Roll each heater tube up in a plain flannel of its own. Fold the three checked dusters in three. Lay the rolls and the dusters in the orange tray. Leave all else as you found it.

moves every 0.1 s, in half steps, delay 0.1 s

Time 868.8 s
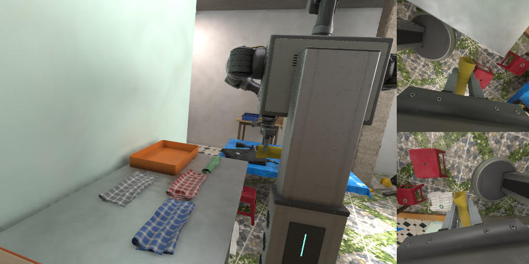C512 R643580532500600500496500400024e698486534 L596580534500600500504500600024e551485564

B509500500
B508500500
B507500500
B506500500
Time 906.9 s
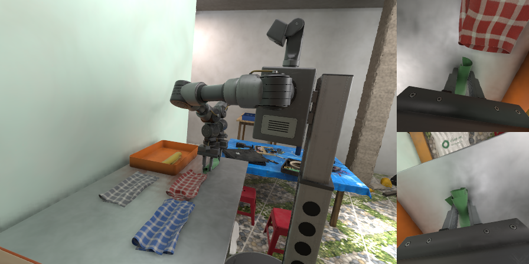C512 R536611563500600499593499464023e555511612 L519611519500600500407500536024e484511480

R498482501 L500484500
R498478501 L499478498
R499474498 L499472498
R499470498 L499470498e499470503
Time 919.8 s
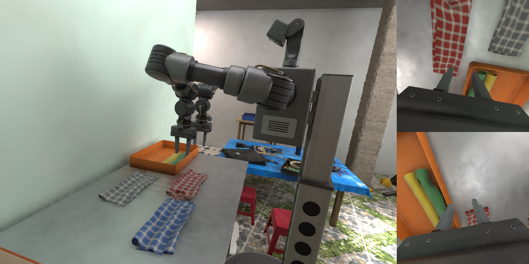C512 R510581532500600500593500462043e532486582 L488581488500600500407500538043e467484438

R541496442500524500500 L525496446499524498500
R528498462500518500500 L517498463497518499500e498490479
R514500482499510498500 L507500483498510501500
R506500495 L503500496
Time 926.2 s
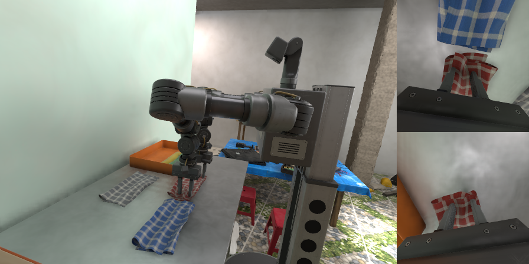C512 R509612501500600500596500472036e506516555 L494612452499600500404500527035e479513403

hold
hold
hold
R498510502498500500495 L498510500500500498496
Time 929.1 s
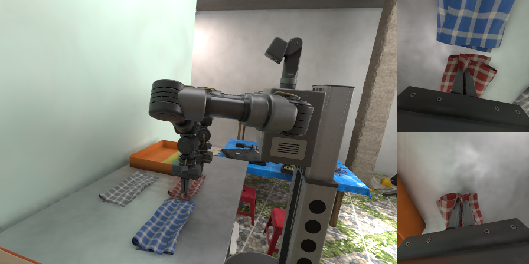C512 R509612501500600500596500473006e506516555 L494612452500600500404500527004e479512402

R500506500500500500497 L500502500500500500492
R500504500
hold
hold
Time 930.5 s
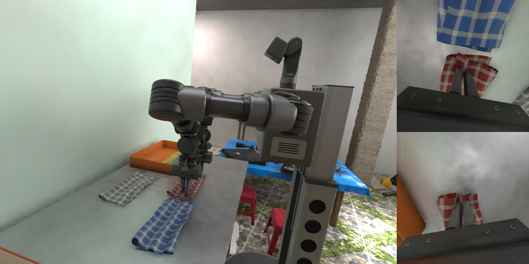C512 R509612501500600500596500473016e506516555 L494612452500600500404500527007e479513402

R498506500500500500497 L500506500500500500507
hold
R498508500500500500505
hold
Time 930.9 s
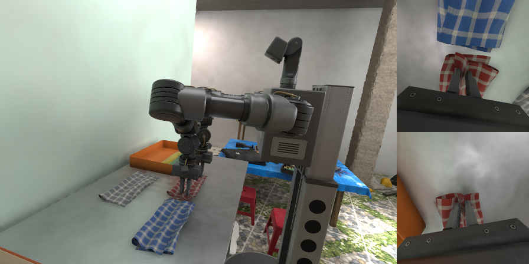C512 R509612501500600500596500473014e506516555 L494612452500600500404500527014e479513402

R500506502500502500507 L500506500500500500507
hold
hold
hold
R500508500500500500507 L500506498500500498507
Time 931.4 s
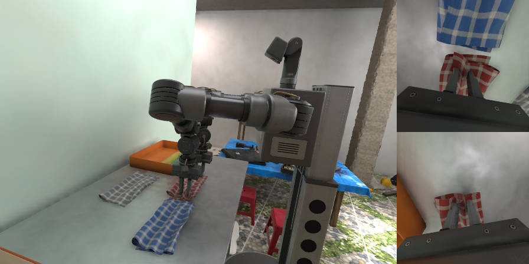C512 R509612501500600500596500472020e506516555 L494612452499600500404499527021e479513402

hold
hold
hold
R500508500500500498507 L500506500500500500506
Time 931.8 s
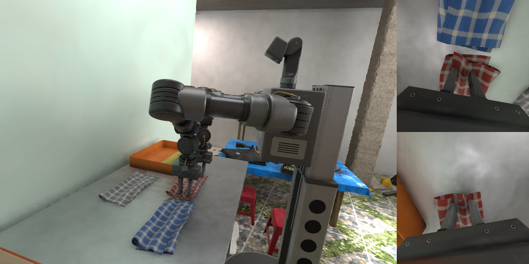C512 R509612501499600500596501472027e506516555 L494612452500600500404500527027e479513402

hold
hold
hold
R500508500500500500507 L500506500500500500507
hold
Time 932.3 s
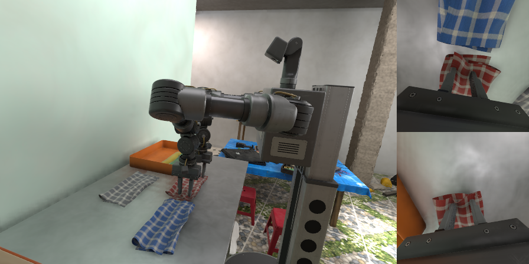C512 R509612501500600500596500472039e506516555 L494612452500600500404500527039e479513403

hold
hold
R500508502498500500507 L500506498502500500507
hold
R500508502500500500500
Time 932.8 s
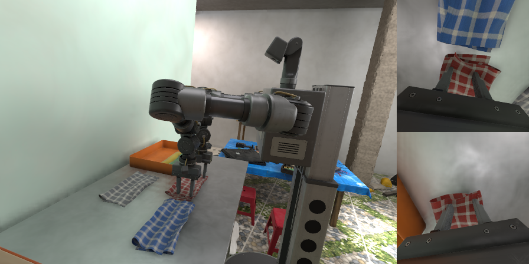C512 R509612501500600500596500472045e506516555 L494612452499600500404499527045e479513402

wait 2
L500506500
R500506502
Re500498498
R500502500 L500502500
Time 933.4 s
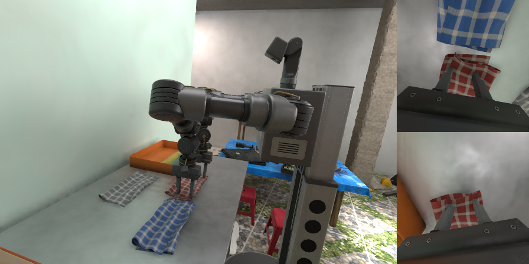C512 R509612501500600500596500473046e506516555 L494612452500600500404500527046e479513402

R502496500 L500496500
R502488502 L502486500
R504478501 L504478499e502476500
R506474499 L506474499
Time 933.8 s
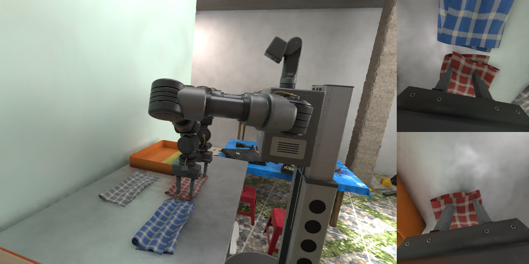C512 R509610501500600500596500472046e506514555 L494610452500600500404500527046e479510402

R506476499 L506476499
R508482498 L508482498
R511488496 L511488496
R517492494 L515492495
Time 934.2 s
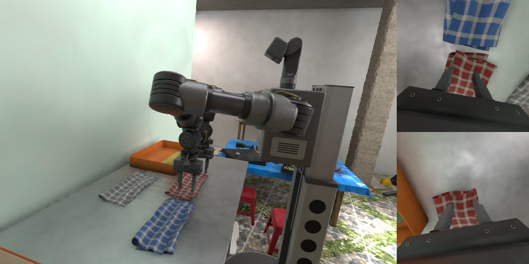C512 R510606501500600500596500473046e506511555 L496606452500600501404499527046e480507401

R521494493 L521494493
R521496493500500500496 L521496493500500500496
R517496494 L518496496
R510498498 L510498498
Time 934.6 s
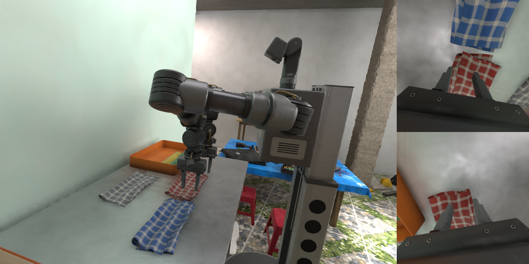C512 R515604499500600500596500472046e506510553 L500604450500600500404499527042e480506401

R504500499 L504500499
hold
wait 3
R502502500 L502502500
R504504499500500502500 L506504499500500502500
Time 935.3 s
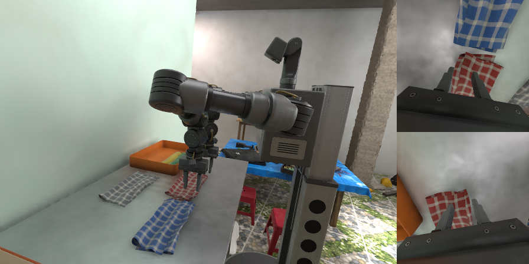C512 R515604499500600500596500473042e506510553 L501604450500600500404500527042e480506401

R504508499501500504500 L508508498
R506510499501500504500 L510510498501500504500
R504512499501500504500 L508512498
R504514499 L506514499500500502500
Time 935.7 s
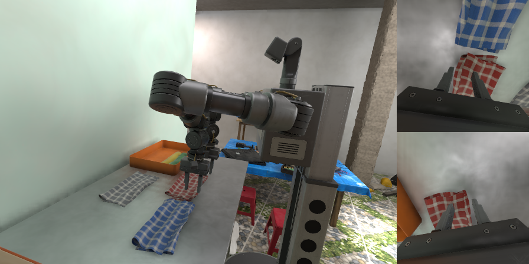C512 R516606499498600500596502473042e506512551 L502606450498600501404497527042e479508403

R502516500 L502514500500500502500
R500516500 L500516500
R500516500 L500516500
R500516500 L500516500
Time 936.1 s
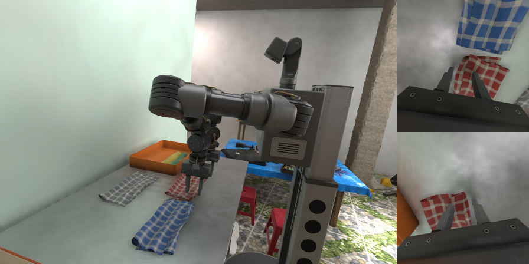C512 R517609498497600501596503472042e505514551 L503609450497600501404496527042e479510403

R500514500 L500514500
R500512500 L500512500
R500508500 L500510500
R502506500 L500506500
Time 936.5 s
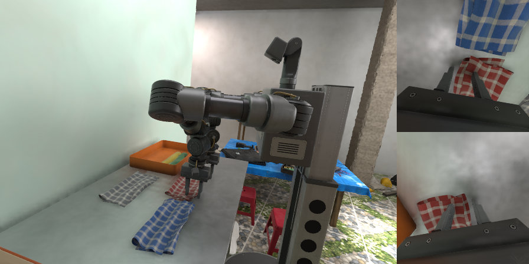C512 R517612499497600501596503472042e505517551 L503612450497600501404497527042e479514403

R502506500 L500504500
hold
hold
hold
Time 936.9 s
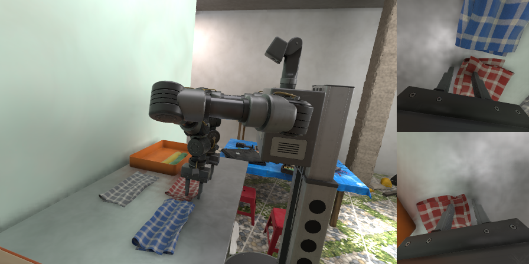C512 R517612499496600501596504472043e505517551 L503612450496600501404496527042e479514403

hold
R500504500500500500492 L500504500500500498493
hold
R498504500e500498500 L500504500500500500494
R498504500500500498495e500496500 L498504500
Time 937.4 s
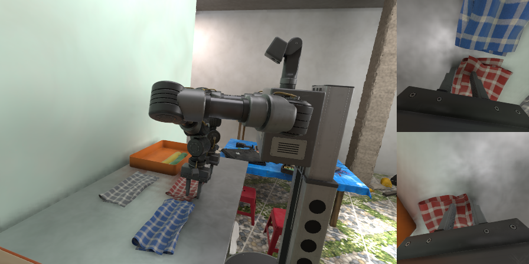C512 R517612499496600501596504472035e505517550 L502612450496600501404496527031e479514403

R496504501500500500500 L498504500500500500495
R497504503500500500496 L496504501
R495504503500500502493 L494504501500500500496
R493506504 L492504502500500502500
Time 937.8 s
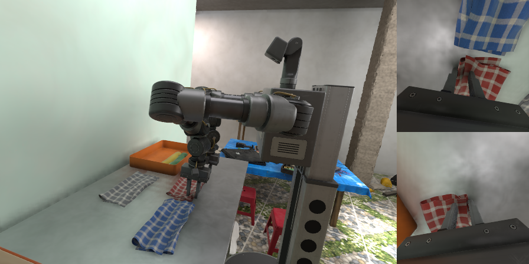C512 R516612499495600501596505473023e505516550 L502612450495600501404495528022e479514403

R492506502500500502494 L494504501500500502496
R492506502 L494504501
R493506504500500502495 L492504502500500502494
R493506504500500502500 L492504502
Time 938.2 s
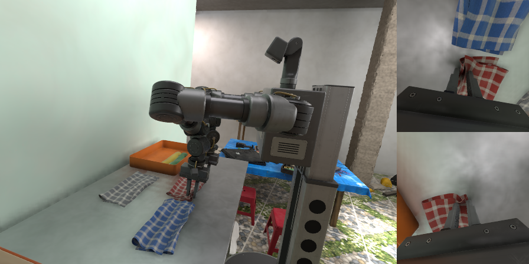C512 R515612499494600502596506473015e505516550 L501612450494600502404494528015e479514404

R493506504500500502495 L492504502500500502495
R493506504501500504500 L492504502500500502500
R493506504501500504496 L492504500501500504495
R493506504 L494504499
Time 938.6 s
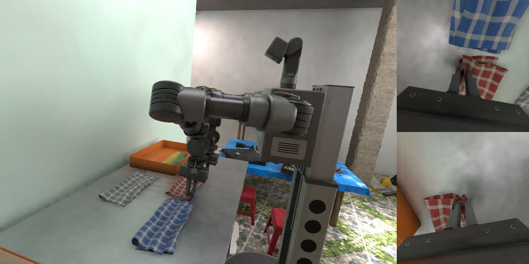C512 R514612499491600502596509473009e505515549 L499612451491600502404491528011e479514404

R493506504500500502497 L494506499500500502500
L494504499
R494506501502500500497 L494504499500498500496
hold
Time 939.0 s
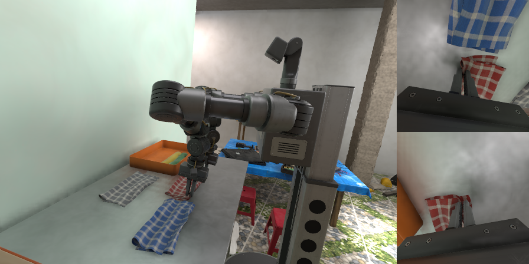C512 R513612500490599502596510473004e505515549 L499612451490599503404490527005e479514404

R498506502 L498502498500500500497
R498506502500502500500
hold
L498500498
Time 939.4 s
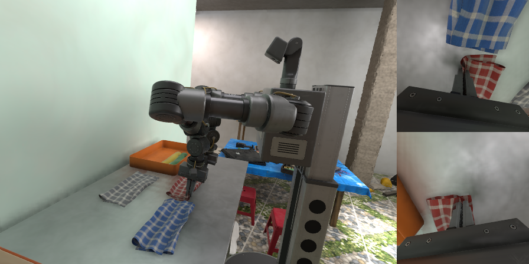C512 R512611500489599502596511473003e505515549 L499612451490599503404489527004e479514403

R500506502
hold
R498506502
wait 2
R500506502502500500510
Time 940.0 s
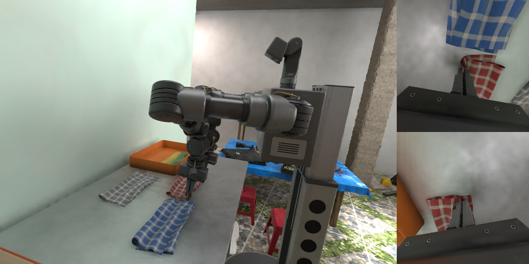C512 R512611500489599502596511473003e505515550 L498612451490599503404490527004e479513403

hold
hold
R498504500500500498500
R498502500500500500497
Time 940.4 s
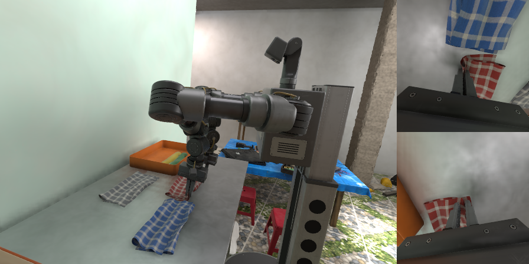C512 R512612500490599503596511473013e505515549 L498612451490599503404490527004e479513403

R500502500500500500500
R500502500500500500509
hold
R500502500500500500509
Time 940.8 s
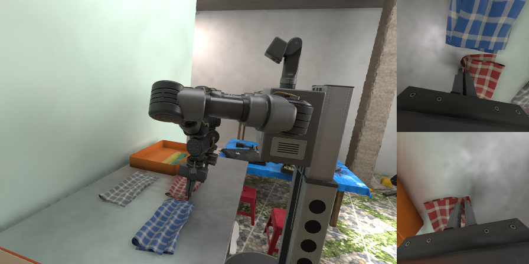C512 R512612500490599503596510473012e505515549 L498612451490599503404490527004e479513403

hold
R504504499500500500506
R506504499500500498500
R508504498500500498507
